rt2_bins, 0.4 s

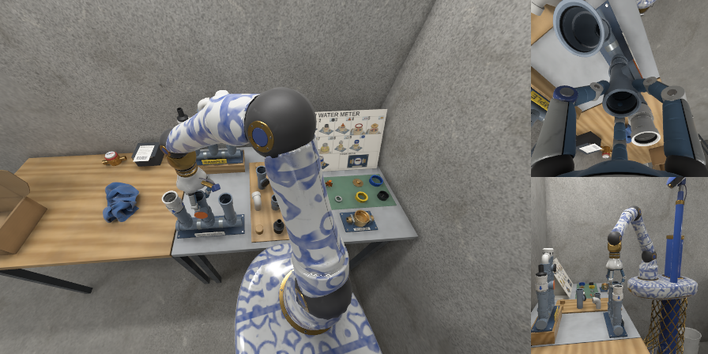R 426 265 213, -1 3 -100, -37 93 3, 37, tips 0 -24 145, 24 15 145, -24 14 146. Base. Camera 14 133 795, 60 -15 -78, -24 -97 0

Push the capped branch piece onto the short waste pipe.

0 127 128 127 128 128 128 188 128 101 144 162 147 154 93 148 155 128 128 128
